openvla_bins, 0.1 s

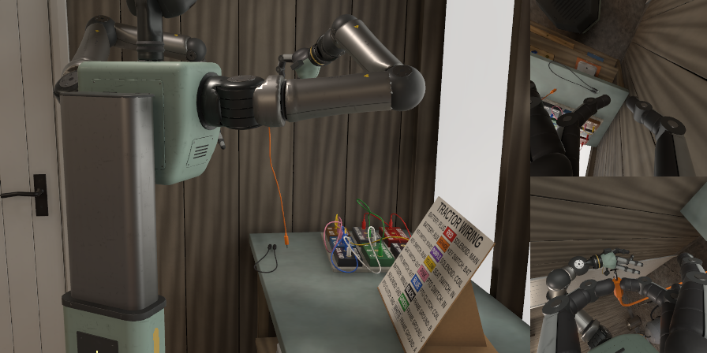R 50 -279 1708, -60 34 72, 42 90 -7, 6, tips 0 -14 128, 23 83 143, 0 9 131, -23 82 143. L -197 -101 1892, 5 96 26, -45 -21 87, 21, tips 0 20 145, 23 -103 129, 0 -19 147, -23 -103 129. Base. Camera 606, 1 -98 -19

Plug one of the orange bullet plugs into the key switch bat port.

128 128 128 128 128 128 0 128 128 128 128 128 128 128 128 128 128 128 128 128 128 128 128 128 128 42 128 128 128 128 128 128 128 128 128 128 128 128 128 128 128
